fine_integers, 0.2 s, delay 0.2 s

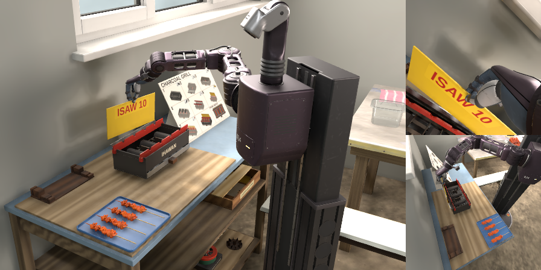R 324 -609 258, 13 -2 -99, 64 -76 10, 0, tips 13 33 105, 20 45 105, 7 43 106, -8 34 48, -18 34 44. Base. Camera 614 998 844, -31 -85 -41, -94 34 2
32431,-60900,25823,28816,10589,1727,0,1312,3311,10452,1991,4450,10493,678,4330,10603,-814,3430,4782,-1798,3369,4360,0,0,0

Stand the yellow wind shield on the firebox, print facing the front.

31292,-61701,25689,28829,10583,1682,0,1354,4783,9888,1844,3816,10220,431,3476,10103,-820,3438,4758,-1797,3464,4265,-1,0,0
